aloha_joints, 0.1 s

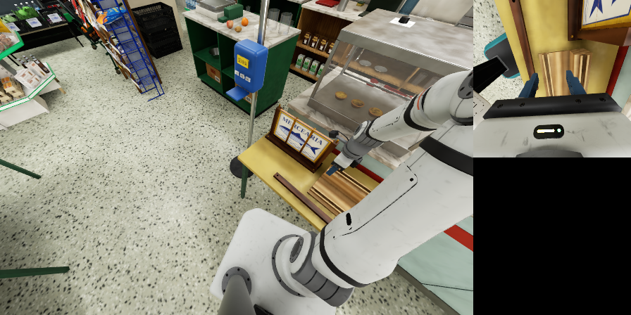R joints 6 20 128 0 32 -75, 463 -46 215, 2 0 -100, 93 -36 2, 56. Torso joints 555. Base. Camera -14 181 812, 48 24 -84, 45 -89 0
[0.113, 0.343, 2.226, -0.006, 0.557, -1.309, 0.51, 0.555, 0.000, 0.000, 0.000]

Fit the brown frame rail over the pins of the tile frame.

[0.184, 0.347, 2.368, -0.005, 0.412, -1.372, 0.51, 0.555, 0.000, 0.000, 0.000]
